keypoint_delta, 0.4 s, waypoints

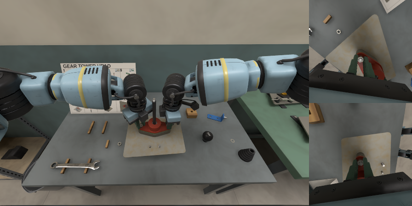R 63 442 296, -1 100 -1, 11 -1 -99, 17. L -62 442 295, 1 100 0, 78 -1 63, 17. Base. Head 0 46. Camera 1335, 0 72 70, 100 0 0

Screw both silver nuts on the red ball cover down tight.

R499500500476499506526500494 L500500501492500524508500475 B500500500
